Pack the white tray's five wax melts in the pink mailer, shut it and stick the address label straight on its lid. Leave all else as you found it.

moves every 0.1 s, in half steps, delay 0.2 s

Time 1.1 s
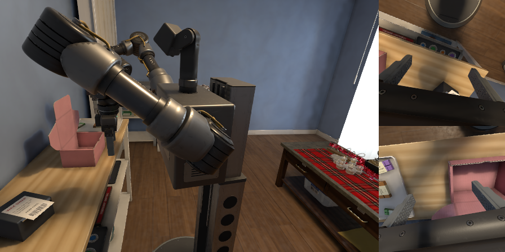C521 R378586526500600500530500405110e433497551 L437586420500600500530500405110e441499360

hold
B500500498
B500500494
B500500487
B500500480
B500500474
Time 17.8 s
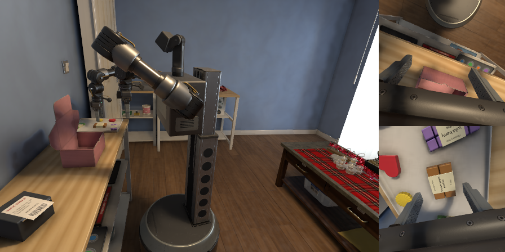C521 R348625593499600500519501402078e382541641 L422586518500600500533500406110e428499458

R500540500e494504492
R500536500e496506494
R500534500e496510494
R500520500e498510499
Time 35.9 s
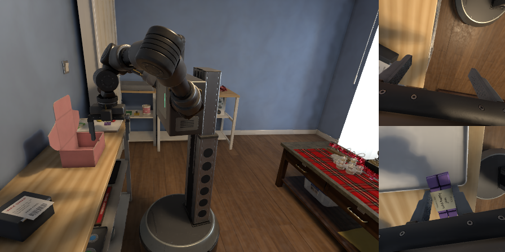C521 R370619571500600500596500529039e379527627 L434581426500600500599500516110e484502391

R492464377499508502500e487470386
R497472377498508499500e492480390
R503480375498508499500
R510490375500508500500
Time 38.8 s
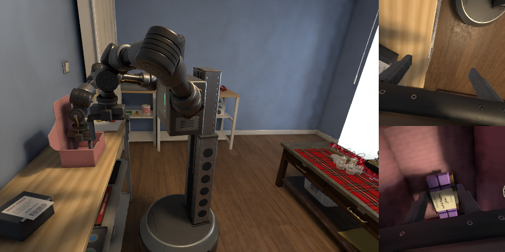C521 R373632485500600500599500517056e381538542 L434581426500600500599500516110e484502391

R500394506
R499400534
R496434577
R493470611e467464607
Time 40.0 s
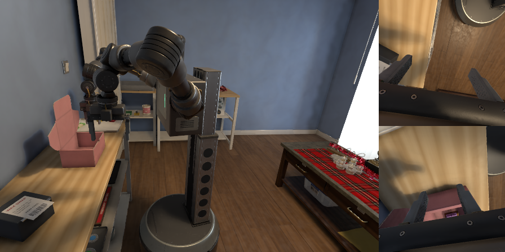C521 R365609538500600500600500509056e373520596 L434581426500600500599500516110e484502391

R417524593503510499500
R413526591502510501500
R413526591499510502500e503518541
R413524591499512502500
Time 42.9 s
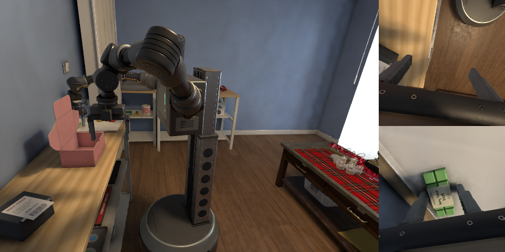C521 R315636588500600500599500488055e369545609 L434581426500600500599500516110e484502391

R502500501500500500460
hold
R500496500
R500472500
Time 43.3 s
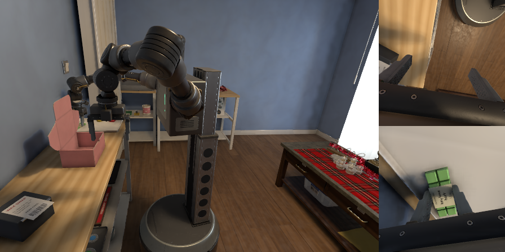C521 R315636588500600500599500488039e369545610 L434581426500600500599500516110e484502391

R506444494
R533432469500496500500
R561438442500492500500
R580450423500490500500
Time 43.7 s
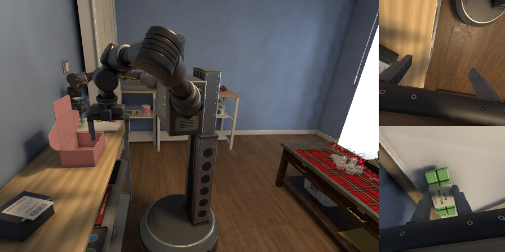C521 R316629587500600500599500488039e370542611 L434581426500600500599500516110e484502391

R590464414501490498500e509462503
R593472411501488498500e508454484
R593472411501488498500e504458474
R595472411499488497500e502468469
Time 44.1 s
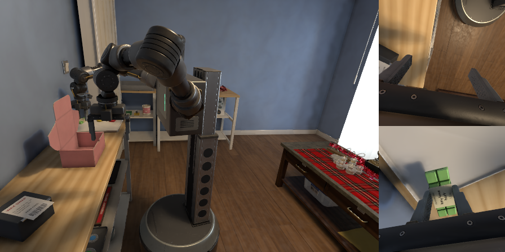C521 R332619571499600500600501495039e372533614 L434581426500600500599500516110e484502391

R593472411499490497500e501470460
R593472411499490497500e504458444
R591472408501488498500e505458434
R585476402501488498500e503468421
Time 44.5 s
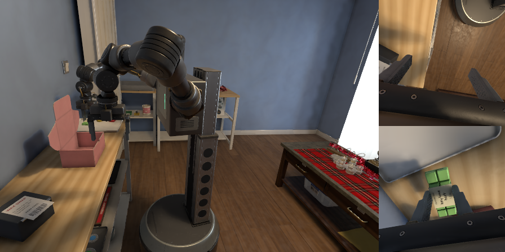C521 R354613550499600500600501504039e373523605 L434581426500600500599500516110e484502391

R571482393498488499500e503480408
R551488384498488499500
R532496378501490498500
R522500370501492498500
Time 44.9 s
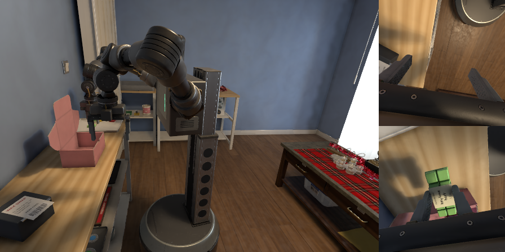C521 R369609529499600500599501513039e374518586 L434581426500600500599500516110e484502391

R516502368
R511500371e531508380
R510504375e541508381
R509530391
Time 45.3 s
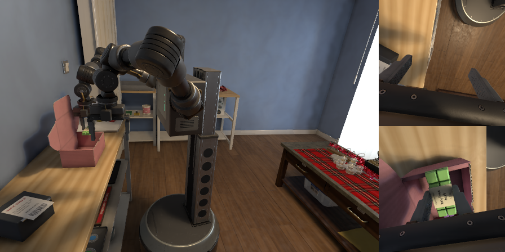C521 R372609502501600501599499516039e378520560 L434581425500600500599500516110e484502391

R505560413
R501576452
R499578485
R497566503
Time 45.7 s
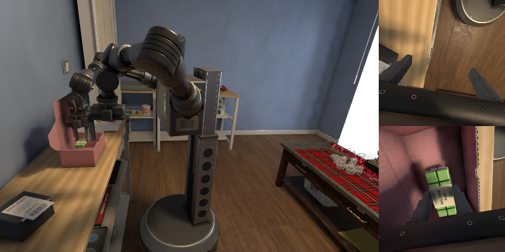C521 R374619483501600501599499516039e384529541 L434581425500600500599500516110e484502391

R499546504
R499524502
hold
R500500500
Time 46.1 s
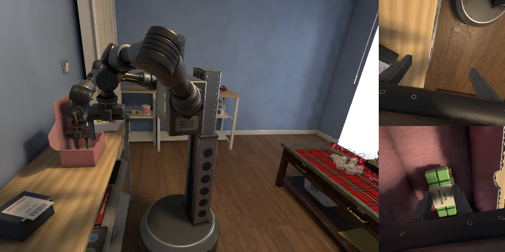C521 R374629483500600500599500516039e383536540 L434581426500600500599500516110e484502391

hold
hold
hold
R500500500500500500526
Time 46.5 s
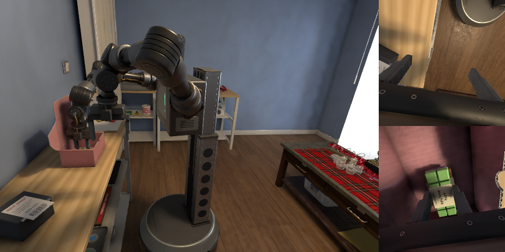C521 R374629483500600500599500516039e383536540 L434581426500600500599500516110e484502391

hold
hold
hold
hold
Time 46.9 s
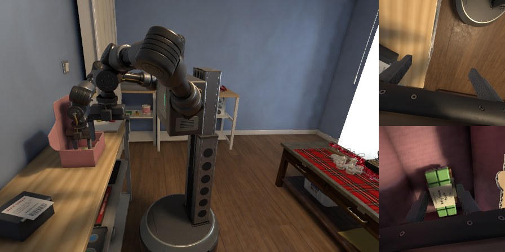C521 R374629483500600500599500516065e383536540 L434581426500600500599500516110e484502391

hold
R500484500
R500456500
R500426506
R499402516
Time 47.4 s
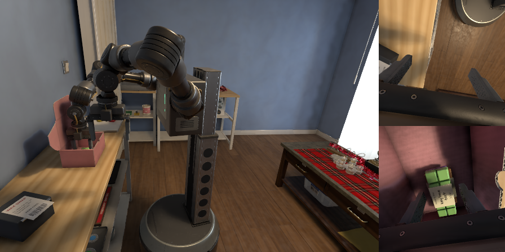C521 R374627483500600500599500516065e383533540 L434581426500600500599500516110e484502391

R497412547
R495448587
R491482617
R489498629
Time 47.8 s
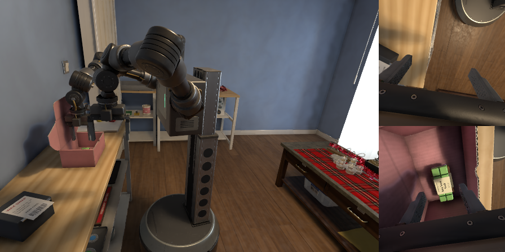C521 R373611487500600500599500516065e383524546 L434581425500600500599500516110e484502391

R488500631500502500500e469490625
R487500628500508500500e483480621
R484500625501514498500e495476616
R480504624501516498500e500486614
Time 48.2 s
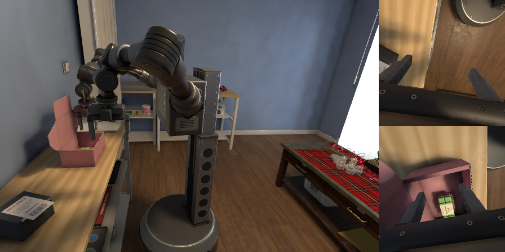C521 R371608516499600500599501515065e374519578 L434581426500600500599500516110e484502391

R471510625501516498500e502502614
R464514623502516501500e503512611
R460518620502518501500e508518604
R459520617500518500500e514520599
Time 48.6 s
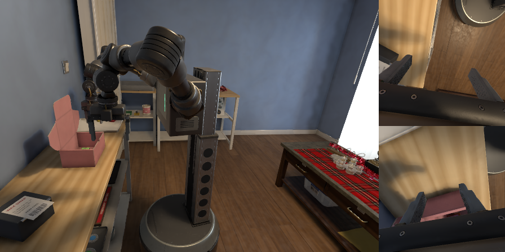C521 R367609539500600500600500505065e374518596 L434581426500600500599500516110e484502391

R457520616501516498500
R455520618500516500500
R455522616502518501500
R457522616502518501500
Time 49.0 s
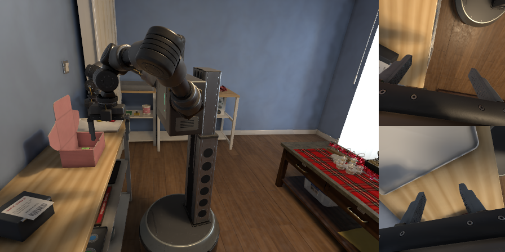C521 R357614567501600500600499491065e378523623 L434581426500600500599500516110e484502391

R457520616502516501500
R457520616502516501500
R457522618500518500500
R457522616500518500500
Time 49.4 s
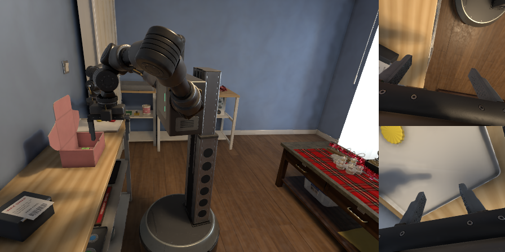C521 R349618588500600500598500480065e382528635 L434581426500600500599500516110e484502391

R460520607501516503500
R467516588501512503500e512512521
R476510560502508501500
R489502526502504501500
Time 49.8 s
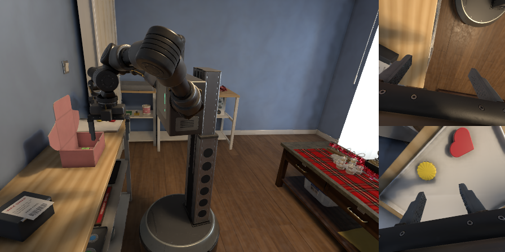C521 R339623614500600500595500467065e388535646 L434581426500600500599500516110e484502391

hold
hold
hold
hold
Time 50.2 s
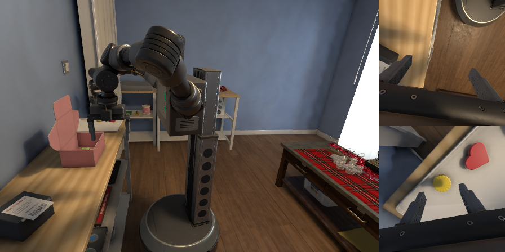C521 R337624620500600500594500465065e388535647 L434581426500600500599500516110e484502391

R499516497
R499534496
R499544496
R499542497e495532503
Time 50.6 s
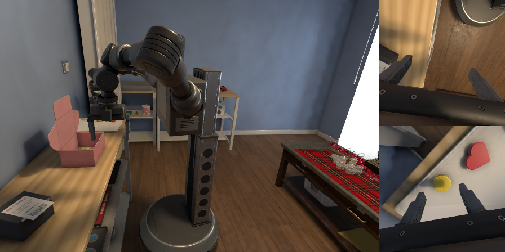C521 R337627620500600500594500465065e387536646 L434581426500600500599500516110e484502391

R499538497
R500532500
R500518500
hold
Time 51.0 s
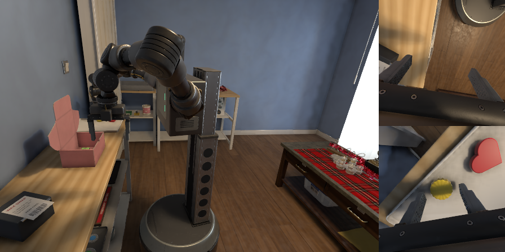C521 R337634619500600500594500465065e386541646 L434581426500600500599500516110e484502391

hold
R500500500
R500500500500500500460
R500500500500500500460
R501500498500500500460
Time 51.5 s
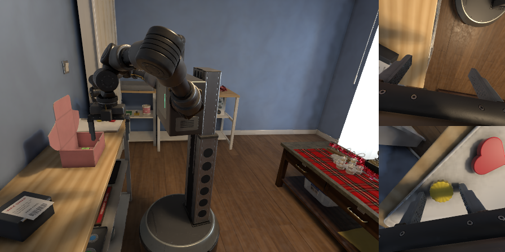C521 R337636619500600500594500465065e386542646 L434581426500600500599500516110e484502391

R501500498500500500460
R500500500500500500460
R500500500500500500490
R500496500500500500490
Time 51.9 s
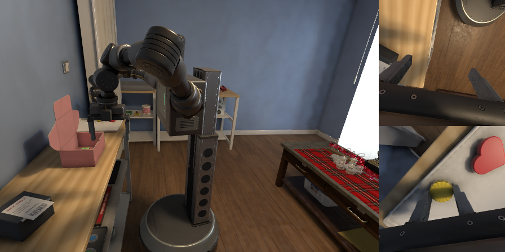C521 R336636619500600500594500465042e386542646 L434581426500600500599500516110e484502391

R503470499500500500490
R506444489
R517434455500494500500
R531442418500488500500
R540454393500484500500e484464465
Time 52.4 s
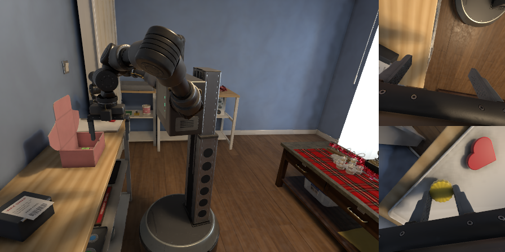C521 R337629617500600500594500465042e387540647 L434581426500600500599500516110e484502391

R543468382501482498500
R546476380501482498500
R549478377499482497500
R546476378498482499500e470476431
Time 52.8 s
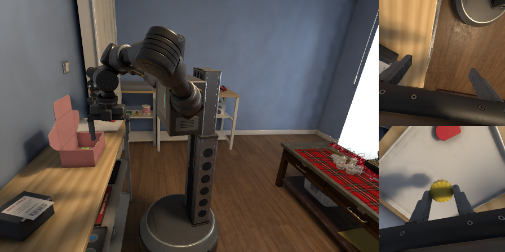C521 R346620595499600501597501476042e384533640 L434581426500600500599500516110e484502391

R546476378498482499500e473458415
R546476378498482499500e478450406
R546476378499482497500e480460401
R545476378501482498500e481472397
